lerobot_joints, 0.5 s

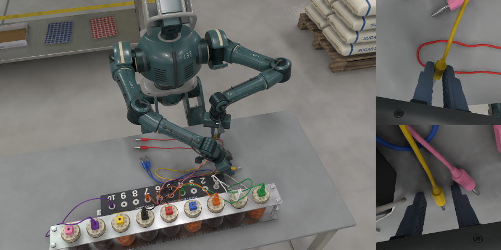R joints 90 -5 -108 54 120 -50 139, 531 159 836, 1 50 -86, -100 1 -1, 35. L joints 101 41 -101 119 95 -82 58, 382 131 890, 0 0 -100, -33 -94 0, 14. Torso joints 319. Base. Camera 1271 -176 2050, -64 13 -76, 21 98 -1
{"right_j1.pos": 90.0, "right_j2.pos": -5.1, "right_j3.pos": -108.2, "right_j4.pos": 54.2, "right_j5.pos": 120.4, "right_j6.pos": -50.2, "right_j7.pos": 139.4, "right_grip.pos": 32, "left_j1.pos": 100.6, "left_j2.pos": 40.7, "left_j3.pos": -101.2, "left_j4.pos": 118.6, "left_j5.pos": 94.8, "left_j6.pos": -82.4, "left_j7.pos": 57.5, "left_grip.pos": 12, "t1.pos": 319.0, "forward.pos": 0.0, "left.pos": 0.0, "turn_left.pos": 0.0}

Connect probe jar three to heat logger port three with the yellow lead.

{"right_j1.pos": 89.8, "right_j2.pos": -5.6, "right_j3.pos": -108.3, "right_j4.pos": 53.4, "right_j5.pos": 120.4, "right_j6.pos": -50.8, "right_j7.pos": 139.3, "right_grip.pos": 0, "left_j1.pos": 100.6, "left_j2.pos": 40.7, "left_j3.pos": -101.2, "left_j4.pos": 118.6, "left_j5.pos": 94.8, "left_j6.pos": -82.4, "left_j7.pos": 57.4, "left_grip.pos": 0, "t1.pos": 318.8, "forward.pos": 0.1, "left.pos": 0.1, "turn_left.pos": 0.0}
